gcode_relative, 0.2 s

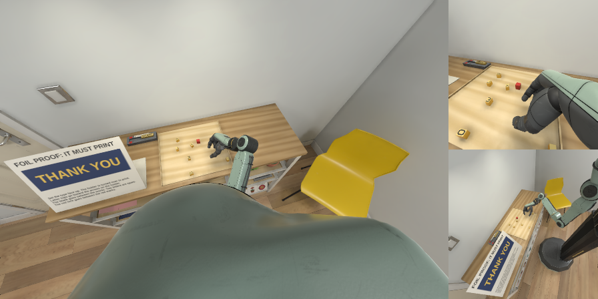R 525 -107 73, 4 56 -83, 100 -9 -1, 26, tips 19 24 149, 20 88 150, 8 52 90, -13 48 80. Base. Camera 94 -24 791, 49 -18 -85, -35 -94 0

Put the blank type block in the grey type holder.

G91 G1 X-27.9 Y-36.7 Z-4.3 A-0.5 B0.2 C0.2 S26.3
